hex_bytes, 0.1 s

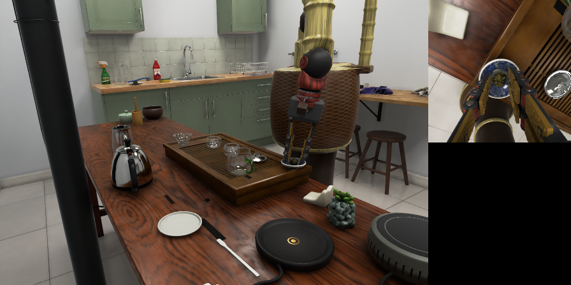R 237 306 832, -14 99 7, -91 -16 39, 30. Base. Camera 1144, -1 29 96, 100 4 0

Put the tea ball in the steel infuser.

800800800800800800C5C800800800
